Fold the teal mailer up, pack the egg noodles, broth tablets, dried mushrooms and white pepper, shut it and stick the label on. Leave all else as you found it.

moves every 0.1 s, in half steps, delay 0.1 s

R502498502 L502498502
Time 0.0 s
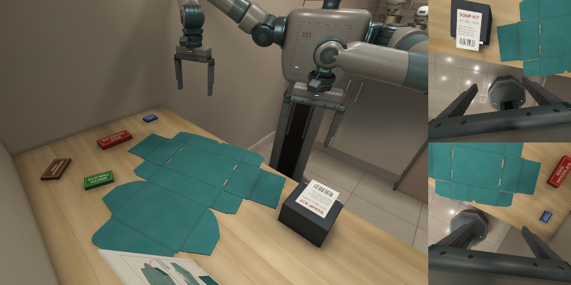C535 R480586465500600500410500544128e467481541 L572598398500600500410500544128e652539371

R502492502 L502492502
R502478502e499482494 L502478502e498482500
R502460502e499462494 L502460502e500464500
R504444501e499446494 L502444502e500448500
R504438501e499440494 L504440501e500444500
R504444501e499444492 L504446501e500448500
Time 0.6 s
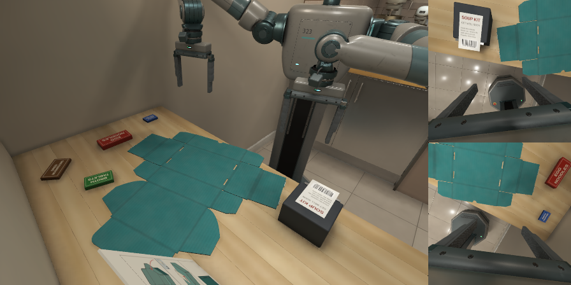C535 R480580465500600500410500544128e468474541 L572592398500600500410500544128e652532371

R502460502e499458492 L504460501e500462500
R502478502e499478492
L502492500
hold
hold
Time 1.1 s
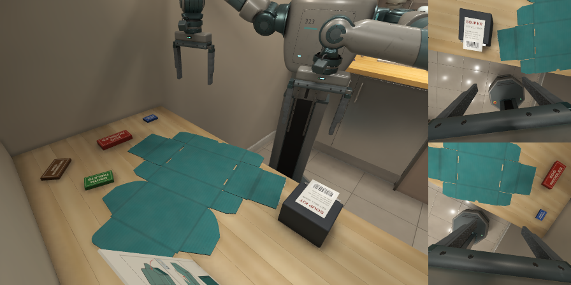C535 R480574465500600500410500544128e467469541 L572586398500600500410500544128e652527371

hold
hold
B501502497
B505506489
B510512477
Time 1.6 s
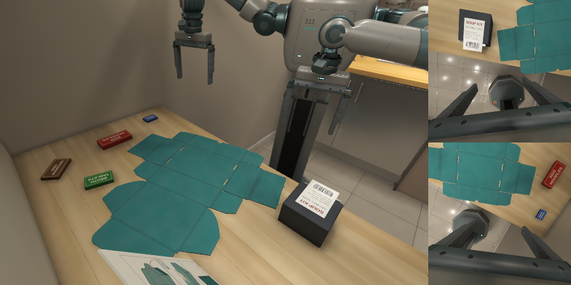C535 R480574466500600500411500545128e468469542 L571586398500600500411500545128e651527369

B516518465
L504500497 B521523454
B526527445
B529531437
B532535429
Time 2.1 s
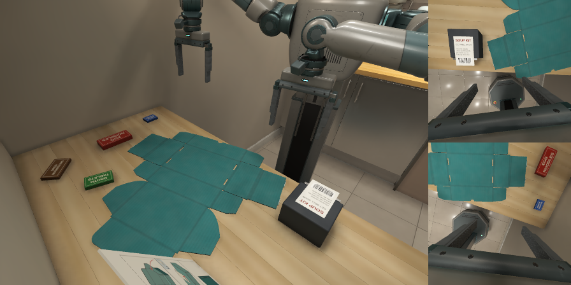C535 R479574475500600500420500560128e480469552 L556586392500600500420500560128e630527350

B535537424
B537538421
B538539420
B537539419
B536538421
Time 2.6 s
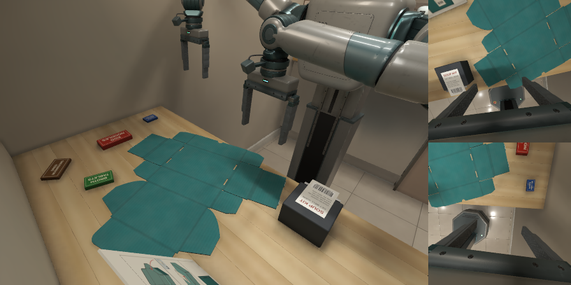C535 R480574491500600500440500580128e503469564 L531586389500600500440500580128e589527328

B534536426
B532534432
B528530438
B524526447
B519521457
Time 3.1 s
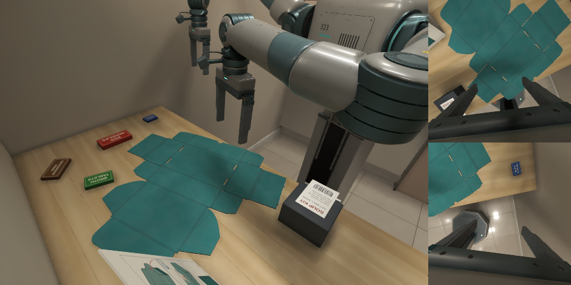C535 R484574503500600500461500592128e525469569 L509586392501600500461500592128e551527319

B514516468
B509510480
B504504492
hold
hold
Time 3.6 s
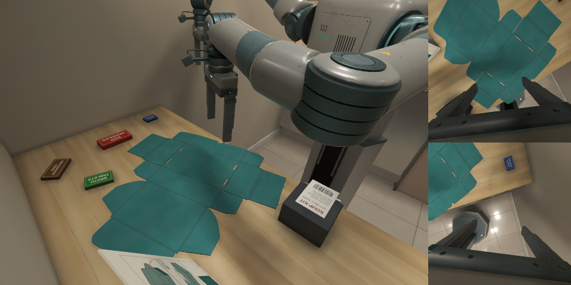C535 R486574507500600500467500594128e531469570 L503586394500600500467500595128e541527318

hold
hold
R502496500500502500500
R503496504
R504494509500504502500
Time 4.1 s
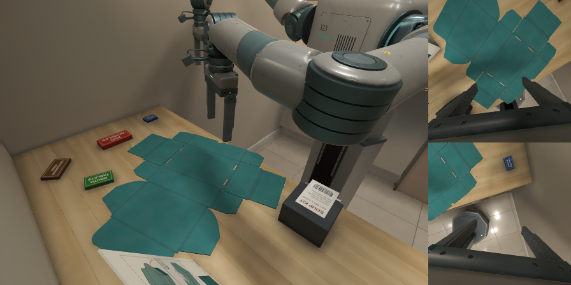C535 R486574507500600500468500595128e531469570 L503586394500600500467500594128e541527318

R505492513500506502500
R505490515500508502500
R505490515500508500500
R505490517500510500500e514498510
R506490521498510502500e521498512
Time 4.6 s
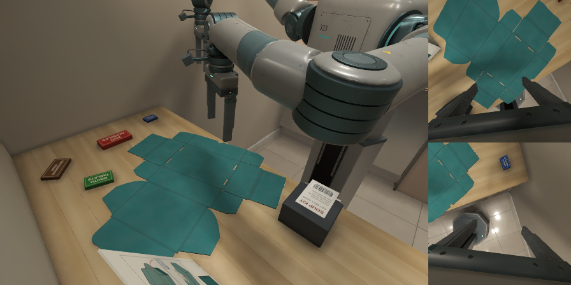C535 R486572510500600500472500596128e534470572 L503586394500600500467500594128e541527318

R506488523498512502500e523500516
R509488527498514502500e524504518
R509488527498516502500e524506520
R510488529498516500500e526506519
R510488531498516500500e526508521
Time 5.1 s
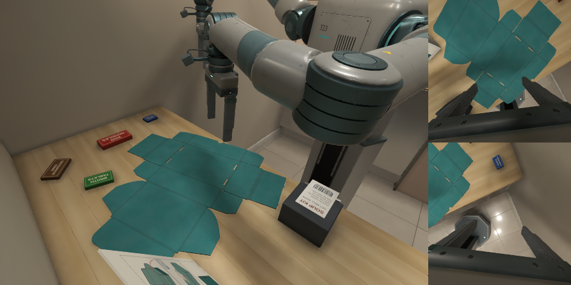C535 R487571515498600498481502598128e540471577 L503586394500600500467500594128e541527318

R512488530498518500500
R514490532498518500500
R516492532496520501500
R516492530496520501500
R517494527494520501500
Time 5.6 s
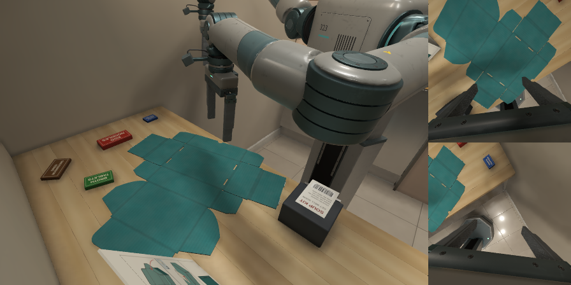C535 R489569521498600496494504600128e547474582 L503586394500600500467500594128e541527318

R519494527494520499500e534528528
R519496525494520499500e532534531
R521498525493520497500e530538531
R520500521493520497500e528538529
R522504518491520498500e528544529
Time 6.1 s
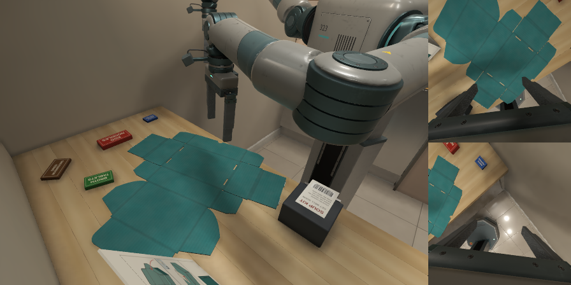C535 R492569526497600491507509599128e555479589 L503586394500600500467500594128e541527318

R523506514491520498500e526546528
R522506510491520496500e526548530
R522508506491518496500e519554527
R521508502489518494500e517556525
R520510496489516494500e513560524
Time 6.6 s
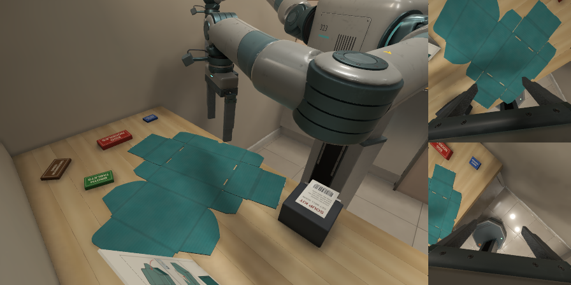C535 R496571529498599485521515597128e561488594 L503586394500600500467500594128e541527318

R519510492489516494500e510560522
R520512488489514494500e506562519
R519512484489512494500e503562518
R517512481491512494500e497564515
R516512477491510494500e490562510
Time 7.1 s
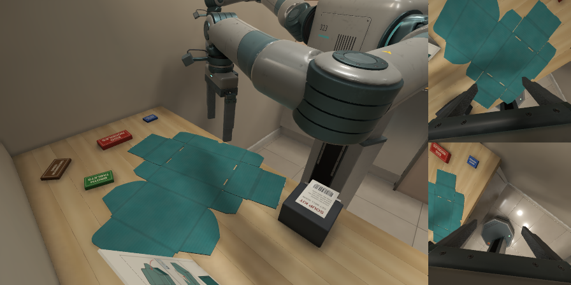C535 R499573527500597477531522593128e563499598 L503586394500600500467500594128e541527318

R514510475490510492500e485564509
R513508471490508492500e483562507
R510506468490506492500e478558504
R510506466493504493500e474556501
R509504464493504493500e469556498
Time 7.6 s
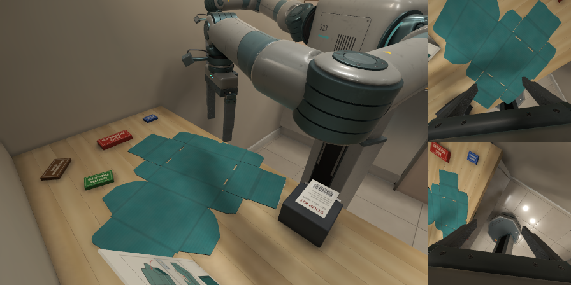C535 R501575521504595470537526589128e561510599 L503586394500600500467500594128e541527318

R507502462495502493500e467552498
R507500462495502493500e464544495
R505498462e462536491
R505496462497500494500e457532490
R505494462499500494500e457526488
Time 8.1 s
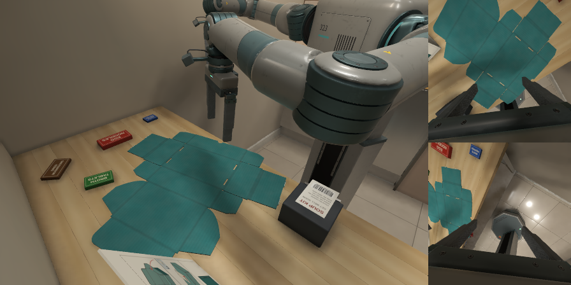C535 R502576514508594467539527588128e555519598 L503586394500600500467500594128e541527318

R503492463e452522485
R503490465501498496500
R504488467504498497500
R502486469504498497500
R503484471506498497500
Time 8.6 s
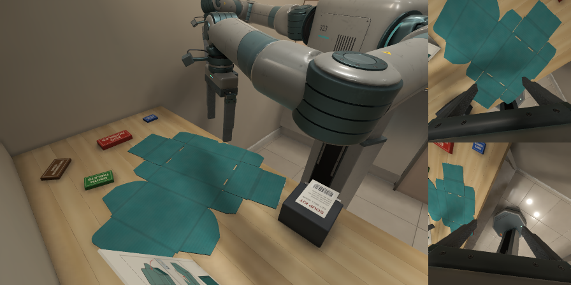C535 R502574508511594468539525588128e547522596 L503586394500600500467500594128e541527318

R501484475506498499500e455502478
R500482478508498499500
R500480480508498500500
R501480482510500500500
R499478486511500502500
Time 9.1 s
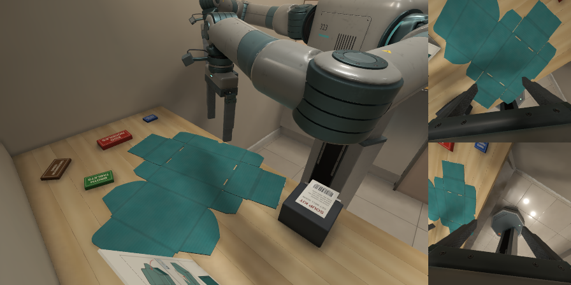C535 R501571504512596473539520590128e539522592 L503586394500600500467500594128e541527318

R500478488511500502500
R498478490511500502500
R499476494513502502500
R499476496513502504500
R498476498513502504500
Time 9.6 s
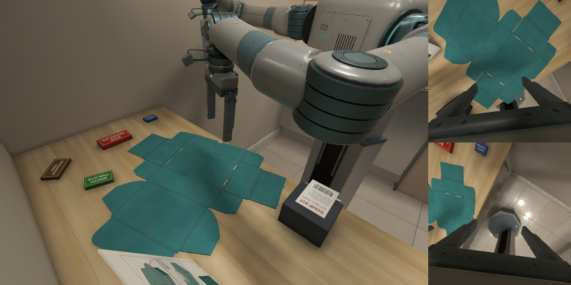C535 R500567502510598481539514591128e532523588 L503586394500600500467500594128e541527318

R498476500513502504500e494412489 Le496502503
R498476502513502504500e499404492
R499474504513504504500e505394495
R500470508513506506500e507398493
R499466515515508505500e507404493
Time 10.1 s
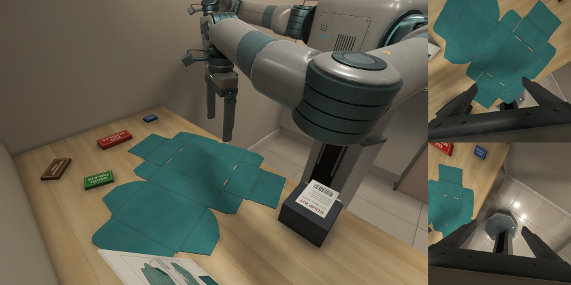C535 R500565501509599486539509592128e529516586 L503586394500600500467500594128e541527318

R499464516516510507500e507416493
R497464519518510507500e502424489
R499466518516508507500e502438489
R499472515513506506500e500454492
R500478510509504504500e499470492
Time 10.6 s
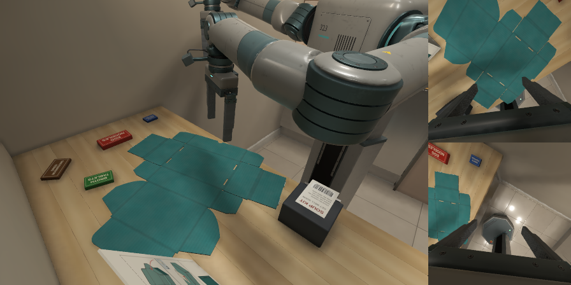C535 R499559504505600495543502590128e529504585 L503586394500600500467500594128e541527318

R500482508509504504500e499472494
R501484508507504503500e499476492
R501484506507504503500
R503486506507504503500
R503488506
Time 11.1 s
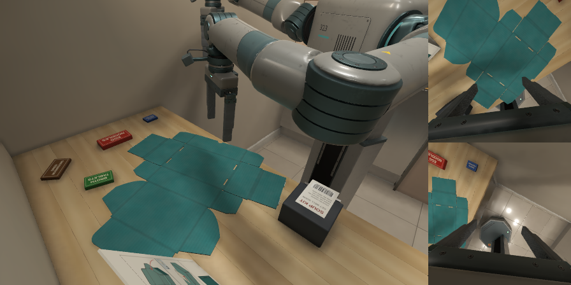C535 R498556506502600500545499589128e530500584 L503586394500600500467500594128e541527318

R503490504505502503500
R503492504e499490496
R502492502e499488496
hold
hold
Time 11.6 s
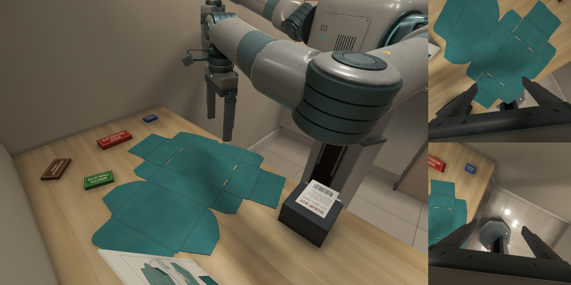C535 R498555507501600502546498589128e530498583 L503586394500600500467500594128e541527318

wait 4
R506496497
hold
hold
hold
R501500494 L504500497500498500500
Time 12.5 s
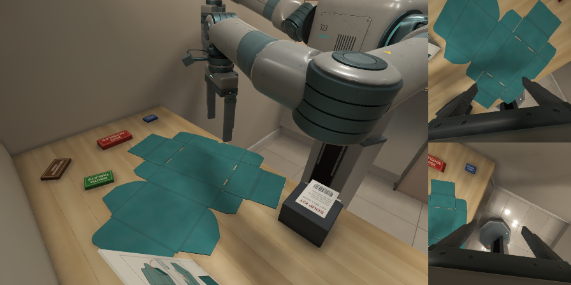C535 R499555507501600502546498589128e530498583 L503586394500600500467500594128e541527318

R485516464 L505504493500484500500
R468534431 L507510484500470500500
R453550403 L508516478500458500500
R444558388e410448401 L507520474500452500500
R443562385 L508520476500450500500
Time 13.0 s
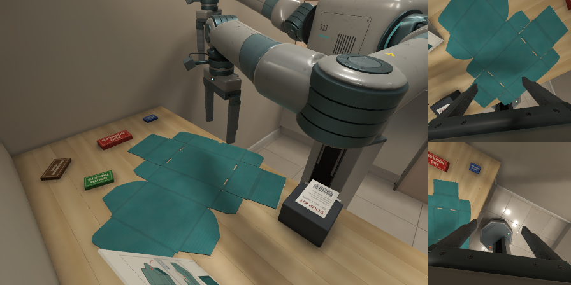C535 R492561495502600503546497589128e519491573 L504588392501600500450501587128e543529316

R443562385500502502497 L508520478500450500500
R444562387 L510518480500450500500
R443562385e412492378 L510518478500450500497
R441562383e418500377 L510518476500450500500
R441562383e423506376 L508520476500450500500
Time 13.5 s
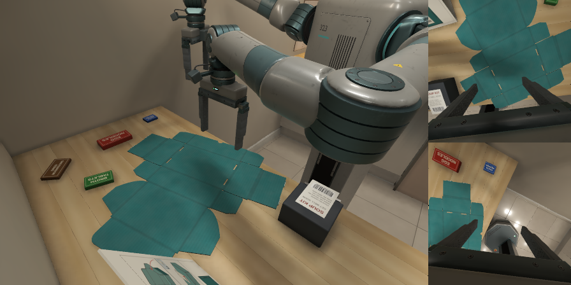C535 R480573473502600504547496588125e502486550 L505592388501600500424501565128e545531313

R443562383e429514375 L508520476500450500500
R443562385498500500497e436522376 L508520476500450500496
R443562385e442530375 L510518476500450500500
R441562385e447534374 L510518478500450500500
R441562385 L508520478500450500500
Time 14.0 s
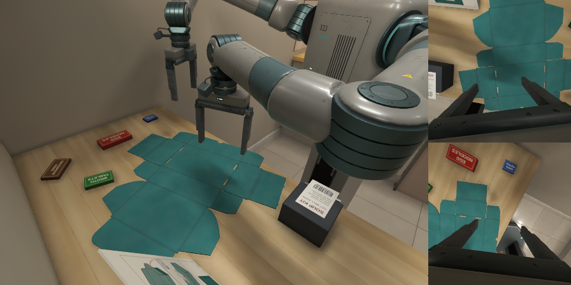C535 R469586451502600503547496588122e490490526 L506596383501600500407501536124e549534310

R441562385 L508520478502450498500
R441562385 L508520478502450498500
R441562385 L508518478500450500497
R441562385498500502497 L508518478500450500500
R441562385 L508520478500450500500
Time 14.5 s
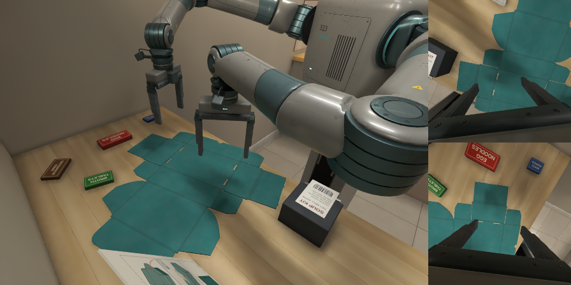C535 R457598428503600503547496588119e483500501 L507600378502600501400502502121e552537307

R441560385 L508520478500450500500
R442560387 L508520478500450500500
R440562387 L508518478500450500500
R443558393 L508518478500452500500
R461542422 L508518480500452500500
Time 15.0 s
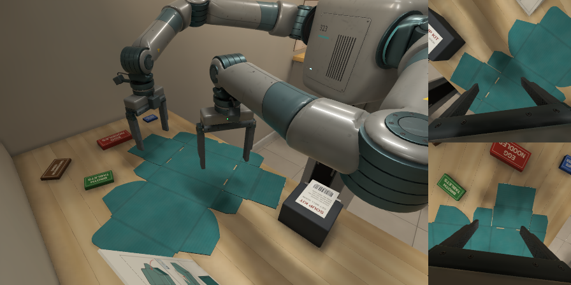C535 R445611406503600503547496588119e482515475 L508605374502600502405502469121e556541304

R480524457 L508520478500450500500
R491508485 L508518480500450498500
L509518482500450498497e516510489
R500498502498500502500 L507518482500450498497
L506520478498450500500
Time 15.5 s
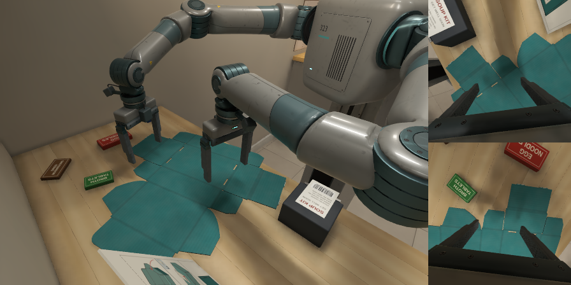C535 R442614400502600503547497588119e484519468 L510609370502600502421503439118e560543301

L506520478500450500500
L506520478500450500500
L506518480500450500500
L506518480500452500500
L506512487498466500500
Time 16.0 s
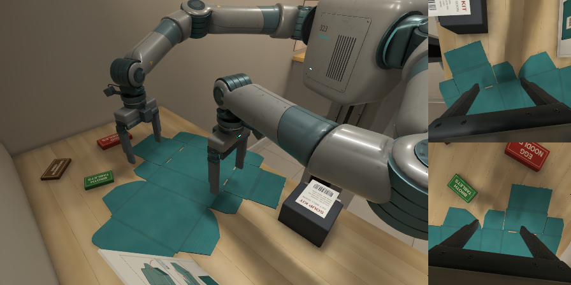C535 R442614400501600503547497588119e483519469 L511613365501600503446503416118e564546298

L505506493498480500500
hold
L502500502
hold
hold
hold
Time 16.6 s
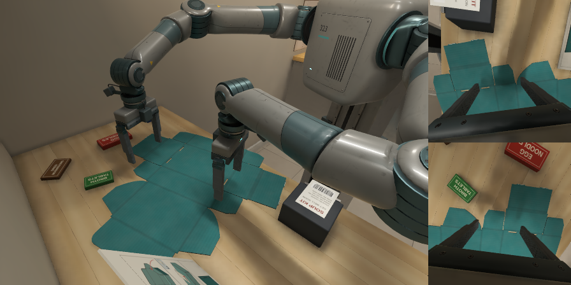C535 R442614400501600503547497588119e483519469 L511614364501600502453502412118e565547298

hold
R501498504
R499498506 L501496504
hold
R499498506
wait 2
L502498502
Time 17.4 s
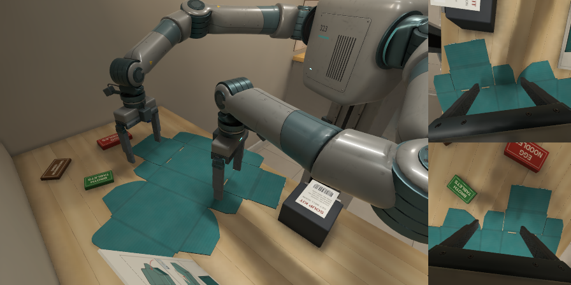C535 R442614401501600503547497588119e483519469 L511614364501600502453502412118e565547298

hold
R504512501 L504512501
R506546497e504532479 L506546501500498500500
R507578495500498500500 L510578500
R509592492 L510592500
R507584495 L510584500500498500500
R506566497498498502500 L506566501
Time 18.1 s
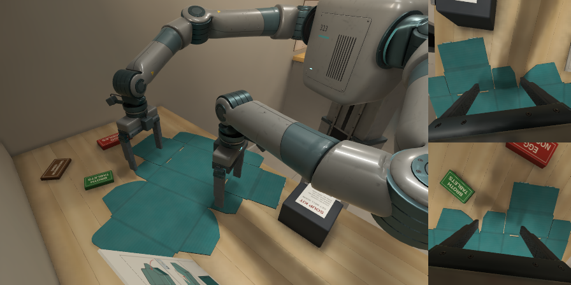C535 R443625400502600503546497589119e484527465 L512625364501600502454502411118e567554299

R504544501 L504544501
R503524504 L503524504
L503512504
hold
hold
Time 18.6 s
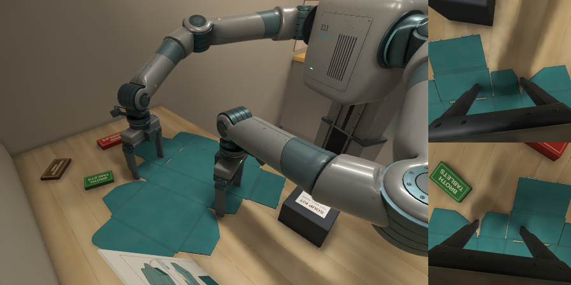C535 R443631399500600502546498589118e485531464 L512631364501600502455502411118e568556299

L505514505500500500493
L506516509
L505518507498500500493
L505518507496500501500
L503514506489500504500
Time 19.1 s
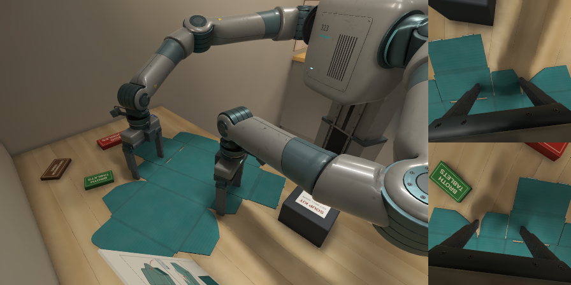C535 R443631399501600502546498589118e485531464 L513631364501600502455502411112e568556299

L503508506480500510500
L503504506472500513493
R503514504500500500493 L503502506470500514500
R505516507 L503506506476500511500
R506518511502500498500
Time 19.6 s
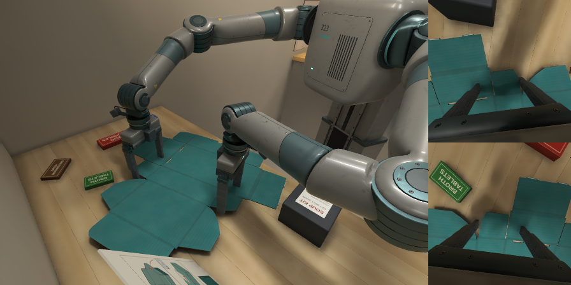C535 R443631399500600502546498589118e485531464 L513629364496600492455491411111e564556302

R506520511
L503514504494500503510
L502510502504500497500
R506520509502500500493 L506504497513500493500
L533496483513500491500
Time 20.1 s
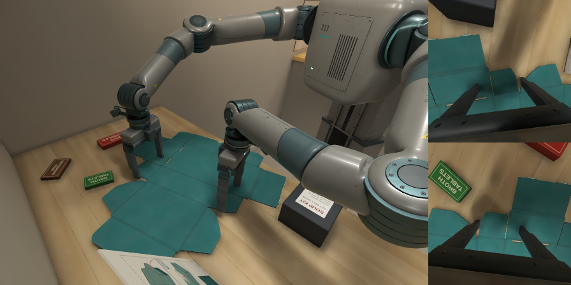C535 R443631400501600502546498589112e485531465 L513629364495600491455490411119e565556301

L563486468
L587476455502500500500e577476443
R504520511500500500493 L593472454502500502493
R504514511489500506500 L563470466515498505500
R504508511476500513500 L525468483528496509493
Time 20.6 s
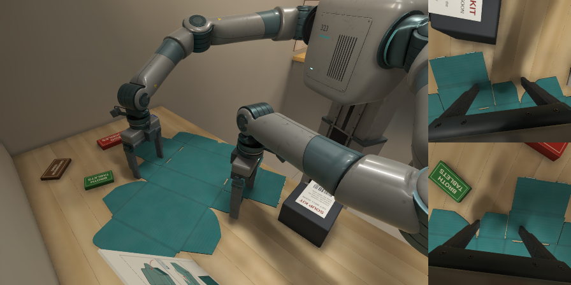C535 R443631399501600502546498589111e485530465 L525626357497600497455496411114e579552291

R504500511465500517500 L495466495539492513500
R505496513455500521500 L480464500544492516493
R507494515453500521500 L474464501546490518500
R507494517453498521504 L471464499546490518493
R510494519453498521504e492484618 L471462497546490518500
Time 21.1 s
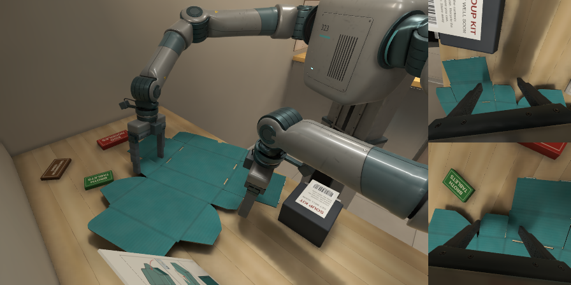C535 R443627400489598482545521587108e480523485 L525620356488597523459516410092e597550283

R510496522451498522504e495494615 L471460497546490520493
R511498524453498521504e499508614 L471460497546492520500
R510498522455498521493e504526605 L471460497546492520493e549498493
R510504519468498516500 L469460496546490520500e559500491
R506508511481498510493 L471460495544490518493
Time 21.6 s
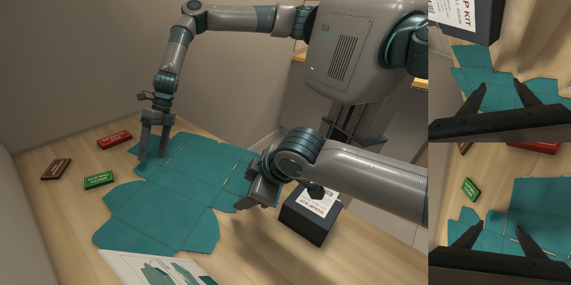C535 R445624403476586455540551576091e480523506 L519613356475583550460538417079e610549280

L478468494533492514500
R503510504496498501493 L489482496520496508493
hold
R502508502498498500495 L498496502502498502493
hold
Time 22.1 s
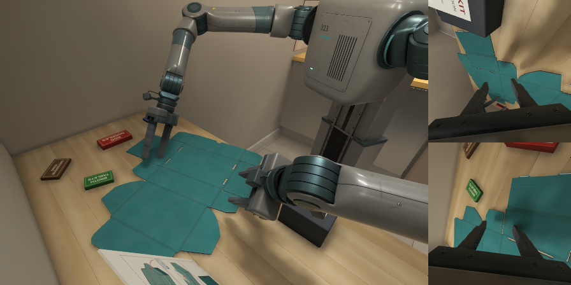C535 R445624405475583451538555574069e481523508 L516608354468571563460550423057e616550279

L500498502500500500493
hold
L500500502500500500493
L500500502
L500500502500500500493
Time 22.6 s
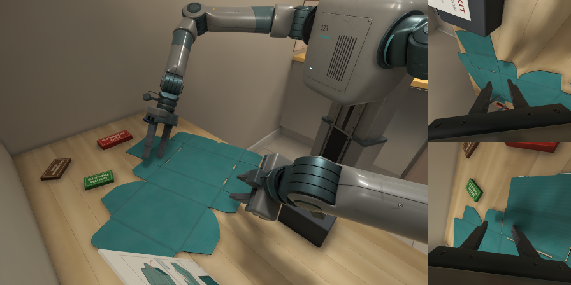C535 R445624405475583451538556574069e480523508 L516608354467571563461550423044e616550279

hold
R497502494504500499538 L501504504493502497512
R489496484515498493500 L498512513482504491500
R488504482528498487529e496490423 L496522519471506487514
R489518486535498481500 L492528524462508483500
